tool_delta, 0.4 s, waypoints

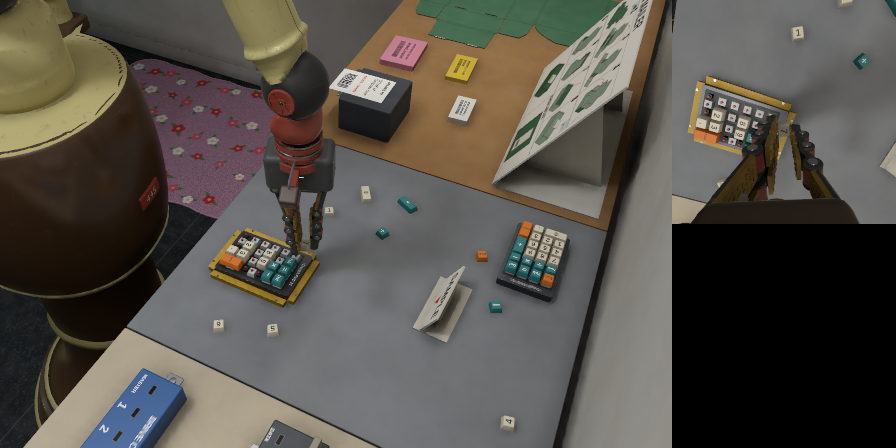R -46 701 611, 1 100 0, 100 -1 -8, 14. Base. Camera 779, 0 74 67, 100 0 0

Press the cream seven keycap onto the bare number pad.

R520446515501500542495 B500500500
